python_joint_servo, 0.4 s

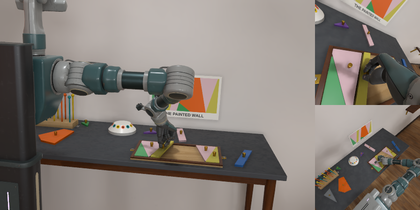R joints 59 97 -89 121 36 -46 82, 403 -419 43, 1 7 -100, 87 -48 -2, 5, tips 15 36 126, 22 55 124, 4 57 123, -9 33 67, -20 34 61. Torso joints 661. Base. Camera -1034 -598 569, 96 14 -23, 15 -99 4
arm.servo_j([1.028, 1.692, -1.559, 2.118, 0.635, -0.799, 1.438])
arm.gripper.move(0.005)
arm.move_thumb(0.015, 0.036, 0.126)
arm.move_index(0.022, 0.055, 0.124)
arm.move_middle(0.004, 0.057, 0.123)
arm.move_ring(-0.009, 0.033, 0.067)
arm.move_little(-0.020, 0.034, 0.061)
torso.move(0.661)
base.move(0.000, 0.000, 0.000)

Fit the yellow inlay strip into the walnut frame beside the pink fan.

arm.servo_j([1.028, 1.653, -1.539, 2.096, 0.701, -0.854, 1.383])
arm.gripper.move(0.000)
arm.move_thumb(0.015, 0.048, 0.123)
arm.move_index(0.021, 0.050, 0.122)
arm.move_middle(0.004, 0.052, 0.120)
arm.move_ring(-0.009, 0.032, 0.068)
arm.move_little(-0.019, 0.034, 0.060)
